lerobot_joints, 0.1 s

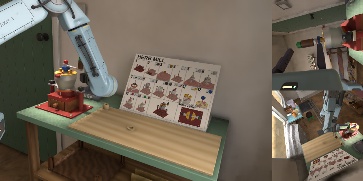R joints -28 52 -15 107 52 125 69, 474 336 194, -31 95 0, 0 0 -100, 72. Torso joints 481. Base. Camera 410 -625 429, 29 91 -30, 96 -28 7
{"j1.pos": -28.4, "j2.pos": 52.0, "j3.pos": -14.5, "j4.pos": 106.8, "j5.pos": 52.2, "j6.pos": 124.6, "j7.pos": 69.0, "grip.pos": 100, "t1.pos": 480.7, "forward.pos": 0.0, "left.pos": 0.0, "turn_left.pos": 0.0}

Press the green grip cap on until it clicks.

{"j1.pos": -29.8, "j2.pos": 51.9, "j3.pos": -14.8, "j4.pos": 106.9, "j5.pos": 53.7, "j6.pos": 124.0, "j7.pos": 69.4, "grip.pos": 100, "t1.pos": 480.6, "forward.pos": -0.1, "left.pos": -0.1, "turn_left.pos": 0.0}
